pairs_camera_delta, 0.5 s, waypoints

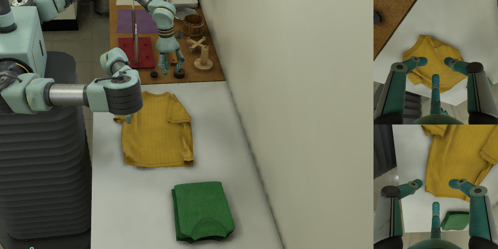R -225 -42 1478, 4 69 73, 98 11 -16, 61, tips 0 -39 147, 33 19 147, -33 20 147. L -71 -232 1670, 7 81 58, 99 -1 -10, 41, tips 0 28 147, 24 -14 147, -25 -14 147. Base. Camera 1995, 6 -70 -71

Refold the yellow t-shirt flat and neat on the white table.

R: position x=+2 y=+20 z=-16 rotation rx=-0.3 ry=-0.1 rz=+0.1 grip=-1 thumb thumb_x=+0 thumb_y=+0 thumb_z=+0 index index_x=+0 index_y=+0 index_z=+0 middle middle_x=+0 middle_y=+0 middle_z=+0 | L: position x=-5 y=-1 z=-14 rotation rx=+0.5 ry=-2.5 rz=-1.3 grip=+1 thumb thumb_x=+0 thumb_y=+1 thumb_z=-1 index index_x=+0 index_y=+0 index_z=+0 middle middle_x=+0 middle_y=+1 middle_z=+0 | base forward=+0 left=+0 turn_left=+0.0
